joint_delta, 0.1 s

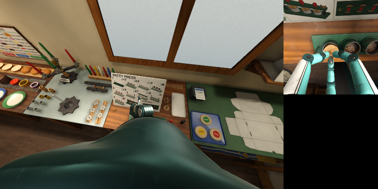R joints -6 -13 137 31 -96 139, 311 80 100, 0 0 -100, -53 -85 0, 13, tips 0 -13 152, 13 7 152, -14 8 152. Torso joints 738. Base. Camera 96 11 797, 50 9 -86, 17 -99 0

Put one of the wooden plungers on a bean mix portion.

R499498494500507497488t500509495i488494494m514492492
